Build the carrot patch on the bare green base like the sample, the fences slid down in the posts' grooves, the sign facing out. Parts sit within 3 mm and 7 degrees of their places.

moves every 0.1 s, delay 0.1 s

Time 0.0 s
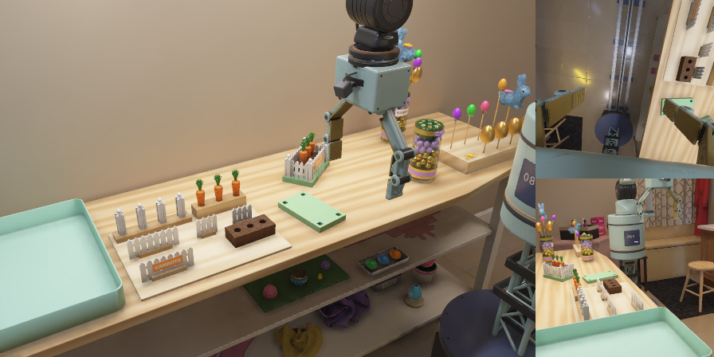C529 R548620472500600500450500587176e616445506

hold
B505500500
B516500500
B531500500
B544500499
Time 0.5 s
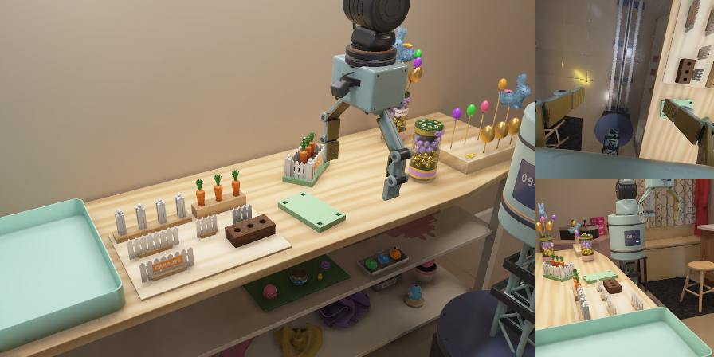C529 R545620470499600500450500587176e614445505

B551500499
B553500499
B548500500
B538500500
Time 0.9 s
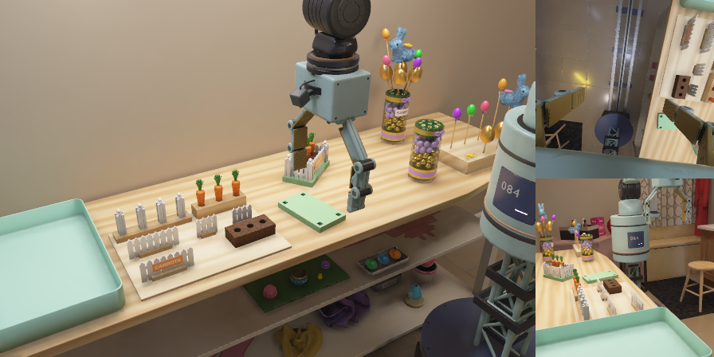C529 R526620460500600500451500587176e596445495

B524500500
hold
hold
hold
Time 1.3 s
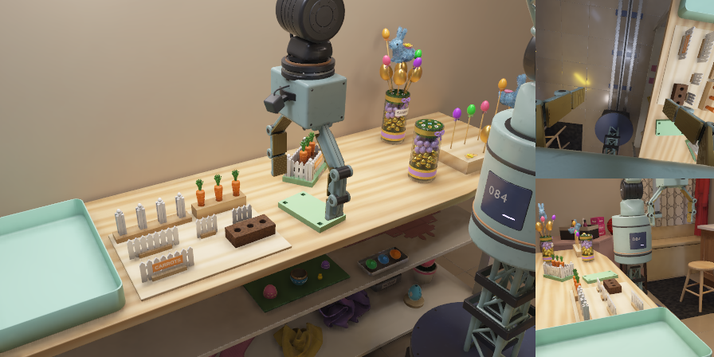C529 R518620455501600500451500587176e586445489

hold
hold
hold
R495502506500500500460
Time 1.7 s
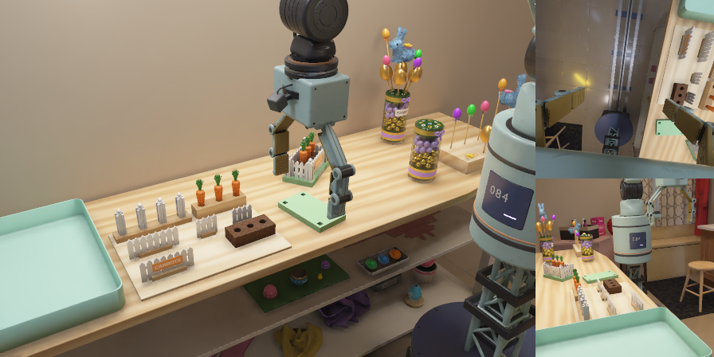C529 R519620456500600500451500587176e587445490

R488505513500500500460
R478509524500500500460
R470513532500500500460
R466515538500500500460
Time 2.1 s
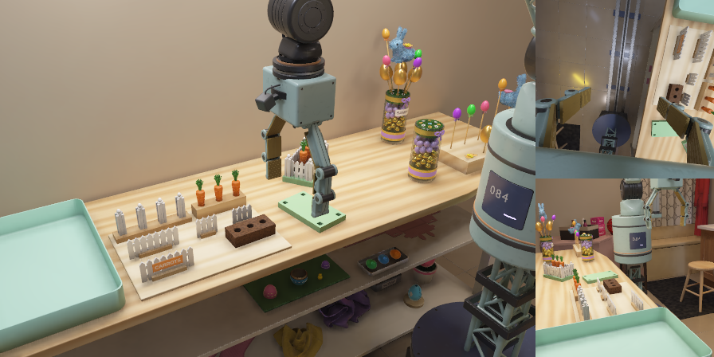C529 R512622463500600500450500587148e583447492

R464515540500500501460
R464515540501500501460
R463515541501500501460
R464515540501500501460
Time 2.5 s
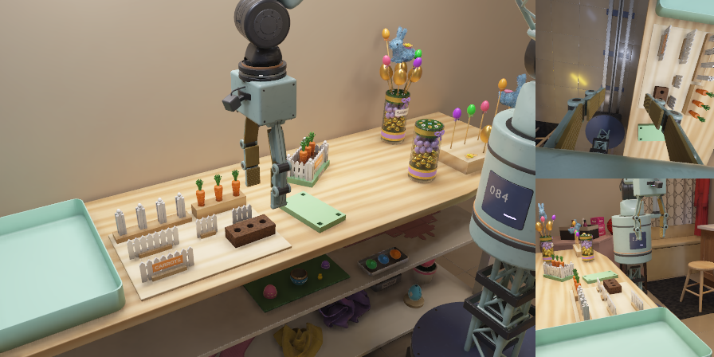C529 R497629479502600499450501587090e571453501

R464514540501500502460
R464515540501500502467
R464515540
R464515540
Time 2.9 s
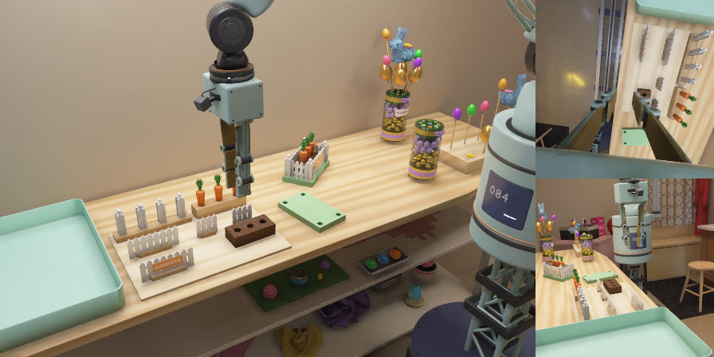C529 R482635496502600499450502587036e559462510

R464515539
R464515540
R464515540
R464515540
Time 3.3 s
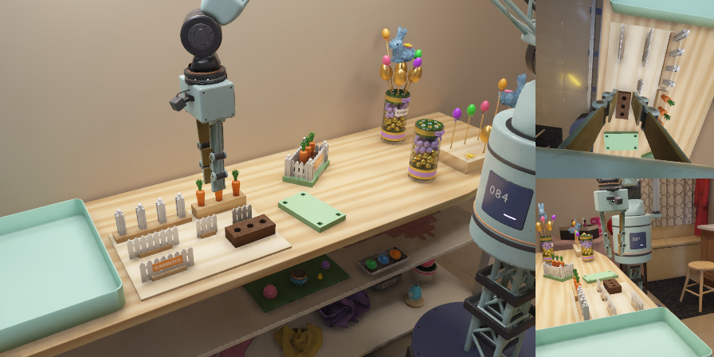C529 R466641513502600499450502587036e549472520

R463515540
R463516540
R465516538
R467517536
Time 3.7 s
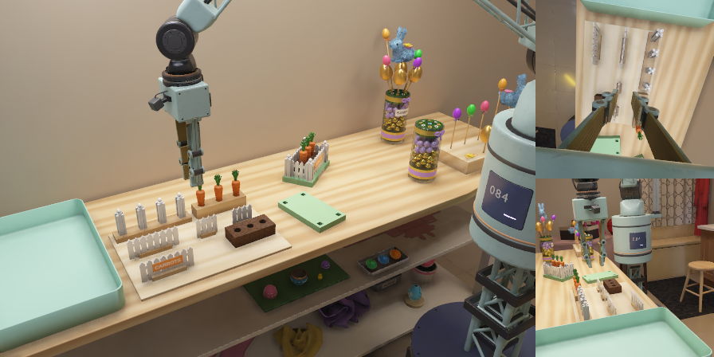C529 R451648530502600499450502587036e539484530

R471517531
R480515521
R489511511
R496505504
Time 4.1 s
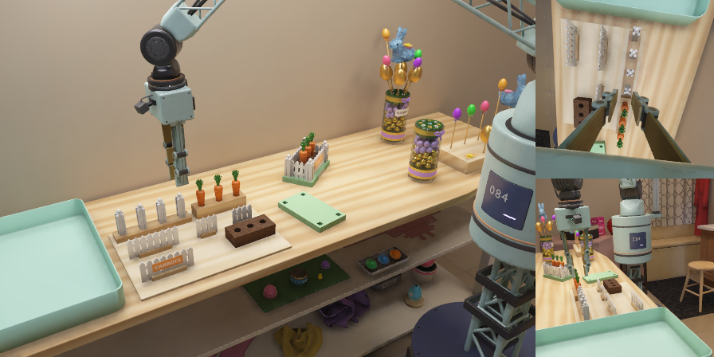C529 R441654541502600499450502587036e532495538

R499502501
hold
hold
R500507500
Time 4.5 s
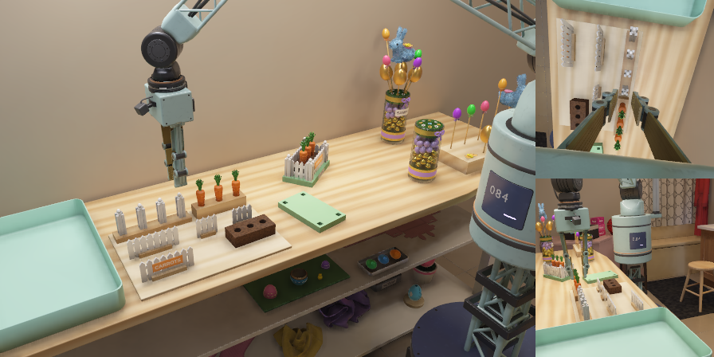C529 R440655542500600500450500587036e531496538

R500514501
R500526501
R500533501
R500537500
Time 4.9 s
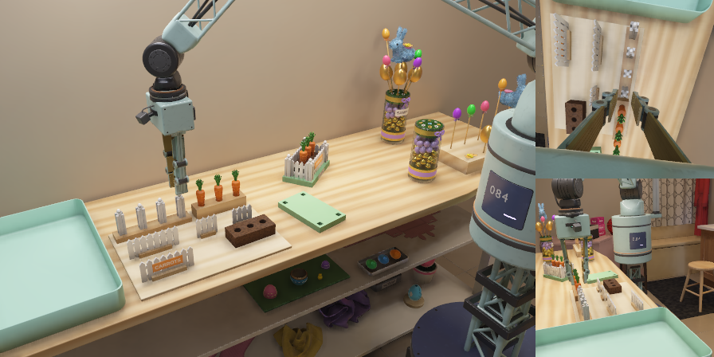C529 R440663542501600500450500587036e529500538

R500534500
R501524500
R500514500
R500506500
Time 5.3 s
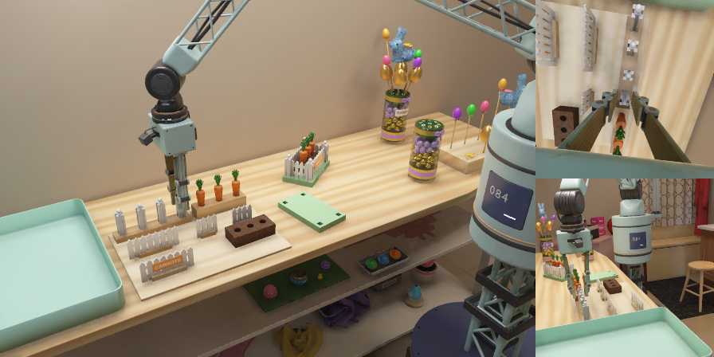C529 R440675542501600500450500587036e525509539

hold
hold
R500500500500500501465
hold
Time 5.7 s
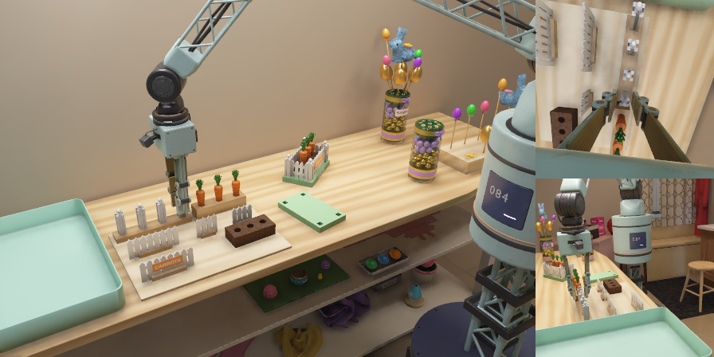C529 R440676542500600500450500587036e524509539

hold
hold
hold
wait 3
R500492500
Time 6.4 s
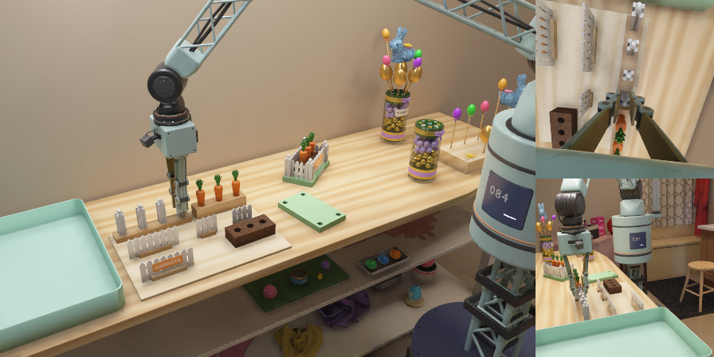C529 R440676542500600500450500587019e525509539

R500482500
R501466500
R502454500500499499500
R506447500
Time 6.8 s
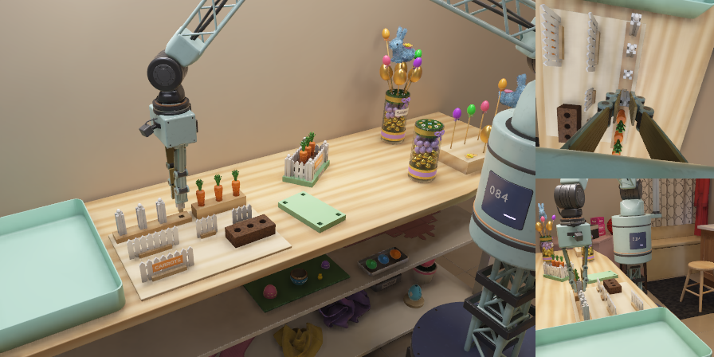C529 R440667542499600500450499587020e527504538

R512448500500498499500
R523454501500498499500
R535462501500498498500
R545480501500498498500
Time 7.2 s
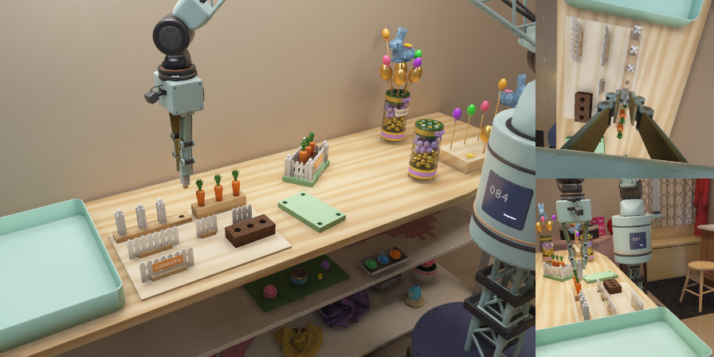C529 R447646542498600500448499585019e537487538

R551498501500498498500
R554510501500498498500
R554513501500498498500
R554514501500498497500
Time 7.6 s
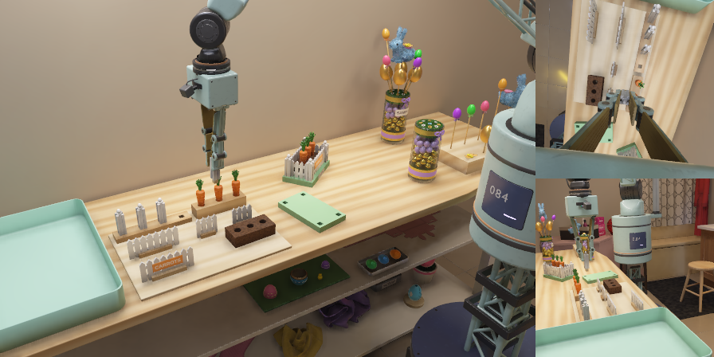C529 R469645543498600500445498584019e547473539

R554515501500498497500
R554515501500498498500
R554514501500498498500
R554514501500497498500
